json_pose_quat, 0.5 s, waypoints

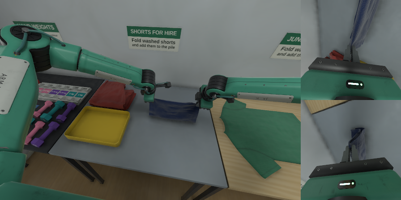R 652 -180 970, 43 5 -90, -90 2 -43, 7. L 658 81 969, 44 -5 -90, -90 -3 -44, 4. Base. Head 9 43. Camera 138 12 1452, 72 11 -69, 15 -99 0
{"right": {"position": [0.652, -0.180, 0.970], "rotation": [0.178, -0.685, 0.693, -0.138], "gripper": 0.007}, "left": {"position": [0.658, 0.081, 0.969], "rotation": [0.139, -0.694, 0.684, -0.179], "gripper": 0.004}, "base": [0.000, 0.000, 0.000], "head": [0.149, 0.753]}

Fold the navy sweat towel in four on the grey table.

{"right": {"position": [0.610, -0.180, 0.927], "rotation": [0.197, -0.679, 0.689, -0.159], "gripper": 0.008}, "left": {"position": [0.615, 0.081, 0.927], "rotation": [0.157, -0.692, 0.676, -0.200], "gripper": 0.002}}
